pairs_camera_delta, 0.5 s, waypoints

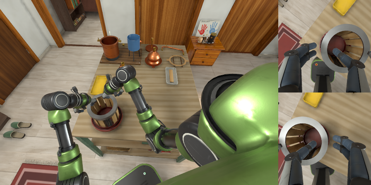R -159 15 765, -17 33 93, 87 -40 30, 43, tips 0 -31 146, 12 30 146, -12 30 146. L -300 81 717, -17 33 93, 87 -40 30, 43, tips 0 30 145, 12 -29 147, -12 -29 147. Base. Head -32 53. Camera 1611, 0 -60 -80

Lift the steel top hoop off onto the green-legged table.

R: position x=+0 y=+26 z=+35 grip=+1 thumb thumb_x=+0 thumb_y=+0 thumb_z=-1 index index_x=+0 index_y=+0 index_z=+0 middle middle_x=+0 middle_y=+0 middle_z=+0 | L: position x=+0 y=+27 z=+34 grip=-1 thumb thumb_x=+0 thumb_y=+0 thumb_z=+0 index index_x=+0 index_y=+0 index_z=+0 middle middle_x=+0 middle_y=+0 middle_z=+0 | base forward=+0 left=+0 turn_left=+0.0
